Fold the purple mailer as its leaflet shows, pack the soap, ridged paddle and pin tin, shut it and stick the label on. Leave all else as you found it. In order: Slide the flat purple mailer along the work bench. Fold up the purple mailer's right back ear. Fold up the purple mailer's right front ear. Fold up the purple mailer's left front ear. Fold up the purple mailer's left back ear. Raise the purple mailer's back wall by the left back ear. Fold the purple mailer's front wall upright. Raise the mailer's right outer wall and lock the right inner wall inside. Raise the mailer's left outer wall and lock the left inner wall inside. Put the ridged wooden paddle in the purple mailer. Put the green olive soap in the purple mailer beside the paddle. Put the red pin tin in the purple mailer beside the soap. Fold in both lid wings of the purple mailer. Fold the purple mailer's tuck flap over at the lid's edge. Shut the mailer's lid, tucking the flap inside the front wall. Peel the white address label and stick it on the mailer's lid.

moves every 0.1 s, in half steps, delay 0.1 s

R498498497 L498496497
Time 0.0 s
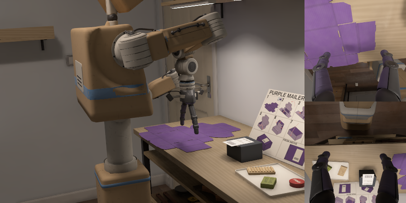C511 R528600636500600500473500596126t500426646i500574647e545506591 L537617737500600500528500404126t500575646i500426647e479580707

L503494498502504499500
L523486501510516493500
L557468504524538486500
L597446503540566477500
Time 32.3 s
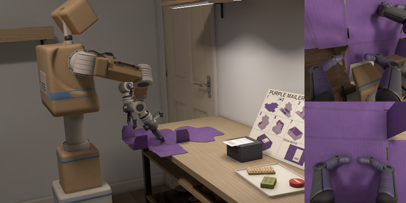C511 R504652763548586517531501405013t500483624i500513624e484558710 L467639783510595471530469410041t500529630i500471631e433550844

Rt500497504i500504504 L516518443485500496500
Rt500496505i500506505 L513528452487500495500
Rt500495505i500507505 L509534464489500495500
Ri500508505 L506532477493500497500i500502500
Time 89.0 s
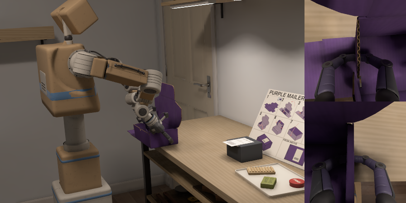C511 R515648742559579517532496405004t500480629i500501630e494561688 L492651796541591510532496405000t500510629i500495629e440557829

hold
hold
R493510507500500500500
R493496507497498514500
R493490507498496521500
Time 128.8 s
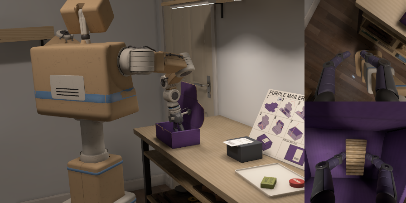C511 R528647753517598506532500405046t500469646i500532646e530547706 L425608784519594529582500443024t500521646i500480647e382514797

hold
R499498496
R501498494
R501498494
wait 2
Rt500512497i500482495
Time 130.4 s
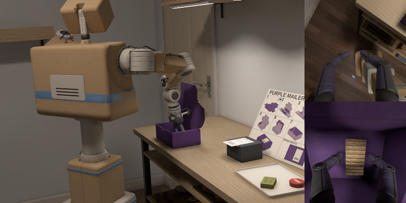C511 R528647752517598506532500405063t500460646i500540646e531547706 L425608784519594529582500443024t500521646i500480647e382514797

Ri500502501
hold
Ri500500501
hold
R498496497
R492474496t500505500i500493500
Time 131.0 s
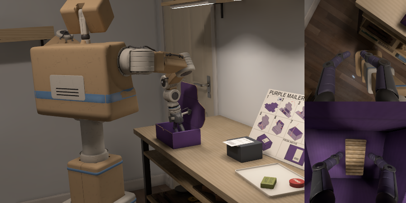C511 R528647752517598505532500405065t500461646i500542647e530547706 L425608784519594529582500443024t500521646i500480647e382514797

R487448492t500510499i500485498
R484424491t500516497i500476495
R486408490500502500500t500497500i500502500
R487408475503514501500e518436487 Le498504501
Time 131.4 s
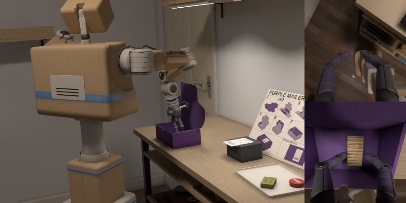C511 R526633751517598506532501405036t500472644i500525644e534538705 L425608784519594529582500443024t500521646i500480647e382514797

R486418451506528498500e520428479
R487444421510546493500e515432480
R493470398510560490500e512448479
R503488388509570489500t500499500e505460487
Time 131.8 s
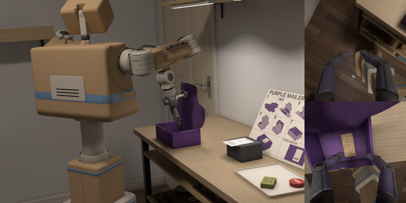C511 R523620737523597508502508400059t500462646i500537647e538524699 L425608784520594529582500443024t500521646i500480647e382514797

R515504388504570488500e501478494
R524512391500572493500e506488491
R528518390497572499500e525502473
R531522391496572508500e547514445
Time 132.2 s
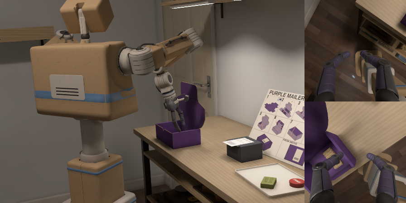C511 R528623714529596496453511412060t500462646i500538647e541521696 L425608784519594529582500443024t500521646i500480647e382514797

R532522392497570514500e564524414
R536522394499568520500e574532378
R540520397503566522500e567528354
R547520396505566525500e555534320
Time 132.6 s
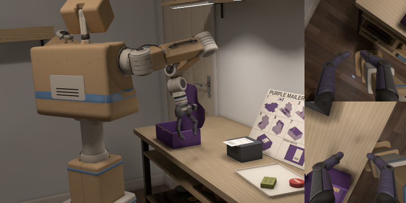C511 R535628692511598485416502446060t500462646i500538647e555526671 L425608784519594529582500443024t500521646i500480647e382514797

R555518396507566524500e532542305
R560516397509562520500e503542311
R566514398510558518500e479536330
R570510401508550512500
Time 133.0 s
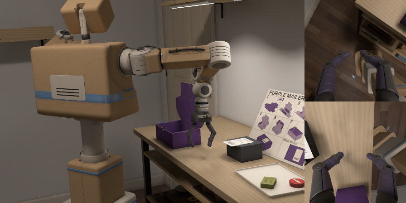C511 R548632670489599492401488488060t500461646i500538647e557535631 L425608784519594529582500443024t500521646i500480647e382514797

R572508404506544508500
R573506405502540506500
R573504405498534501500
R575502404496530498500
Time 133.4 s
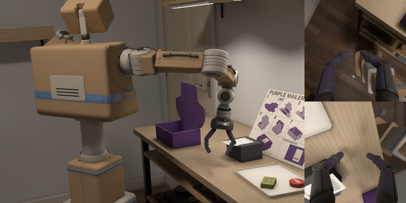C511 R563634651482598499403482517060t500461646i500538647e550538613 L425608784519594529582500443024t500521646i500480647e382515797

R572500404493526497500
R568500404491522494500
R568498402489520491500
R565496401487516492500
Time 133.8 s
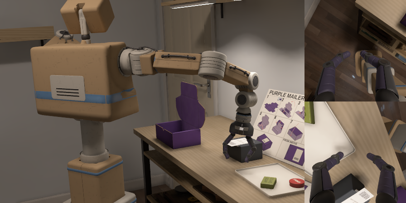C511 R578635630484599498407486535060t500461646i500538647e548539610 L425608784519594529582500443024t500521646i500480647e382515797

R563496401484514491500
R559494398483510490500
R552494403485508489500
R544494416486506490500
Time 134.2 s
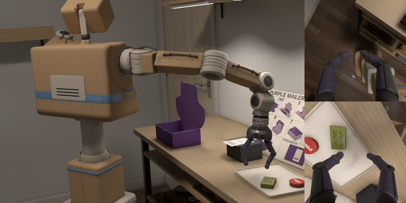C511 R591634608489599490410494544060t500461646i500538647e551539615 L425608784519594529582500443024t500521646i500480647e382515797

R532494437487504492500
R517496469
R503496491
hold
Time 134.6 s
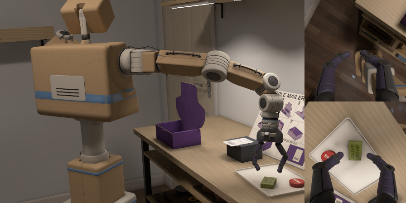C511 R596634600492598485411500546060t500461646i500538647e553541618 L425608784519594529582500443024t500521646i500480647e381515797

hold
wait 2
R497496502
R493496505
hold
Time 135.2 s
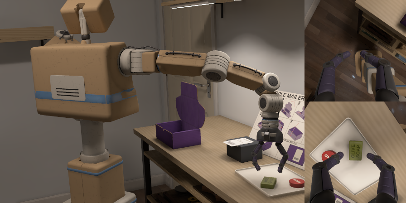C511 R596634600492598484411500545060t500461646i500538647e552541618 L425608784519594529582500443024t500521646i500480647e382515797

hold
hold
R497514499
R497530499500498500500
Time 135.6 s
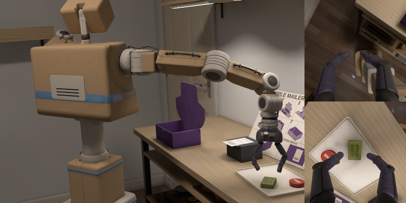C511 R596634600492598484411500546060t500461646i500538647e553541618 L425608784519594529582500443024t500521646i500480647e382515797

R497538499
R496538498
R496536498
R494530499
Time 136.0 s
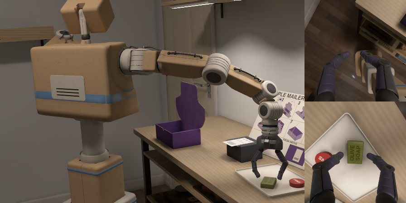C511 R595643600492598484411500545060t500461646i500538647e554545622 L425608784519594529582500443024t500521646i500480647e381515797

R496516501
hold
hold
hold
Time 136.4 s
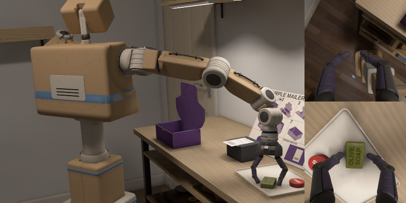C511 R595647600492598484411500545060t500461646i500538647e554547623 L425608784519594529582500443024t500521646i500480647e382515797

hold
R500496500
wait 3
Rt500512500i500488500
hold
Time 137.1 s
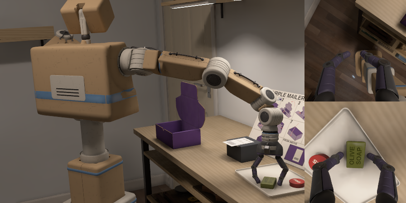C511 R596647600492598484411500545060t500462646i500538647e554547623 L425608784519594529582500443024t500521646i500480647e382515797

Rt500512500i500488500
Rt500501499i500497499
R497496499t500505498i500489497
Rt500511496i500481494
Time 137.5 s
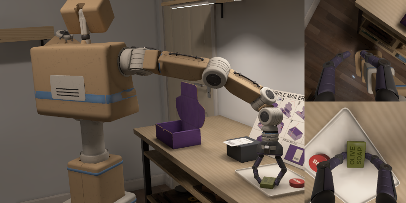C511 R596647600492598484411500545043t500471646i500530647e554547623 L425608784519594529582500443024t500521646i500480647e382515797

Rt500515496i500478494
Rt500516496i500478494
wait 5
R494496499
hold
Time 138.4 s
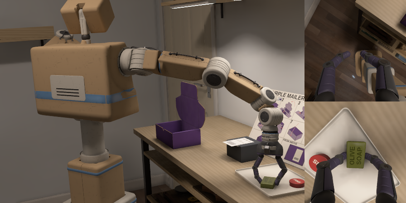C511 R596647600492598484411500545040t500472645i500529646e554547623 L425608784519594529582500443024t500521646i500480647e381515797

hold
hold
R497466499
R496438505500498500500
R493426532498492504500
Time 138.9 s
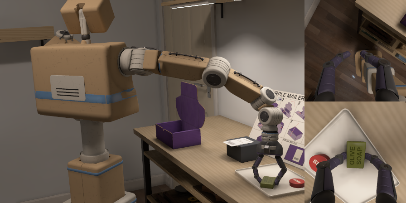C511 R596643600492598484410500545040t500472645i500529646e553543620 L425608784519594529582501443024t500521646i500480647e382515797

R487430565494482512500
R481442599491474516500
R473458616490470517500
R463466623490468514500
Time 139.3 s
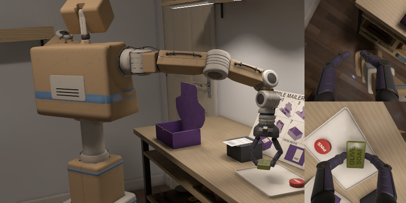C511 R594630615488597479405495532040t500472645i500529646e555538625 L425608784519594529582501443024t500521646i500480647e381515797

R457468620494468512500
R447466617497468509500
R442468613497470509500
R438470611498470508500
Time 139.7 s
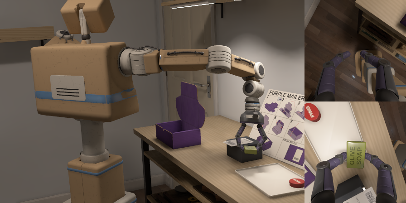C511 R585624640487595471401489509040t500472645i500529646e558533633 L425608784519594529582501443024t500521646i500480647e382514797

R434472609500470507500
R429474608502468506500
R425476606503466505500
R422478605505464507500e497464580
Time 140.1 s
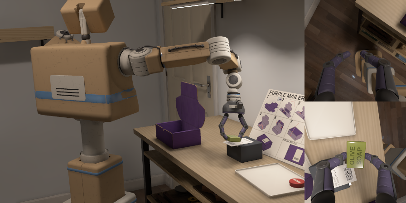C511 R572619663491594468402485486040t500472645i500529646e559527646 L425608784519594529582501443024t500521646i500480647e382514797

R419482605505462507500e492466591
R419484600505462507500e486474592
R414488601505458507500
R414490601506454505500e470476601
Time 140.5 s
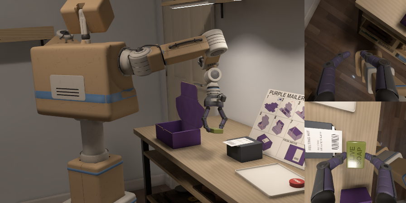C511 R556616684497595468410483459040t500472645i500529646e556521664 L425608784519594529582501443024t500521646i500480647e382514797

R416492600506450505500e459474606
R419496597506446505500e455484600
R419500600506442505500e448494597
R422502605508436504500e436498598
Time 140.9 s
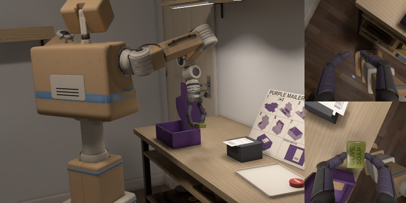C511 R539615706505596472433483428040t500472645i500529646e547517686 L425608784519594529582500443024t500521646i500480647e382514797

R430504607508430502500e429502593
R442506609510426500500e428504582
R454508610512428499500e433512568
R467508613512430499500
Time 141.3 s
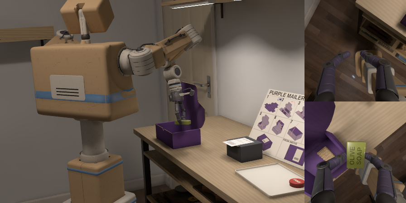C511 R526617729516597483478487403040t500472645i500529646e532518704 L425608784519594529582500443024t500521646i500480647e382514797

R475508615514434500500
R474514620516442501500
R470518611515454504500e450538537
R468520590511468505500e456544531
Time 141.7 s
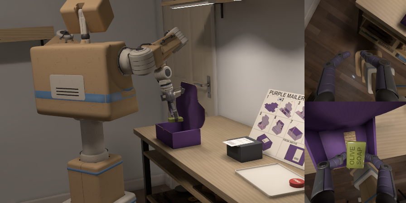C511 R519620755520598499522495403040t500472645i500529646e519522713 L425608784519594529582500443024t500521646i500480647e382514797

R472520561508482504500e461542525
R484512530e482528513
R496504508504498502500
hold
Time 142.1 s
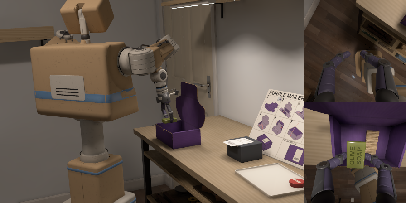C511 R514624767517598505534499406040t500472645i500529646e514528716 L425608784520594529582500443024t500521646i500480647e382514797

hold
R501496497
hold
R501510497
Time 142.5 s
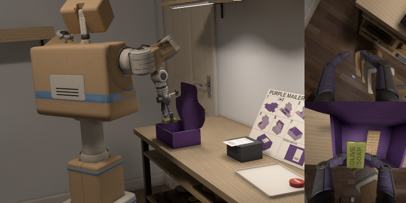C511 R514624767516598506534500406040t500472645i500529646e515528716 L425608784519594529582500443024t500521646i500480647e382514797

R502536496
R501558494e496560505
R499570496
R499568496
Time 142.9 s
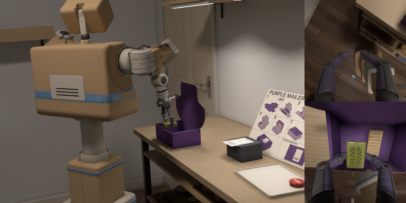C511 R514633767516599506534500406040t500472645i500529646e514538717 L425608784519594529582500443024t500521646i500480647e381515796

R501548497
R499540496e487546502
R499532496
R501524494
